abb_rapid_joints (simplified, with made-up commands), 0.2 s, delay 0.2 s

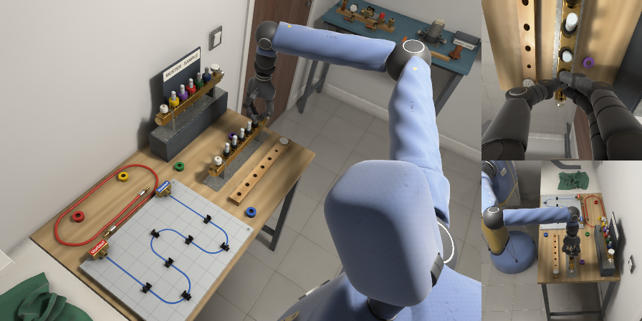R joints 110 57 -115 89 -82 11 104, 790 -540 164, -1 0 -100, 96 29 -1, 0, tips 0 -13 176, 15 5 176, -15 12 178. Torso joints 735. Camera 85 301 1118, 45 -49 -75, -67 -74 9
MoveAbsJ [109.9,56.9,-115.4,88.7,-82.2,10.5,103.5], v10, fine, tool0;
g_MoveTo 0.0;
Set_thumb [0.0,-12.6,176.0];
Set_index [15.2,5.0,175.9];
Set_middle [-15.2,12.0,177.5];
Set_torso [735.0];

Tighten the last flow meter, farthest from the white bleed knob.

MoveAbsJ [107.6,57.3,-111.6,88.6,-83.8,9.3,147.7], v80, fine, tool0;
Set_thumb [0.0,-0.5,170.1];
Set_index [15.2,3.9,175.7];
Set_middle [-15.2,-0.6,171.9];
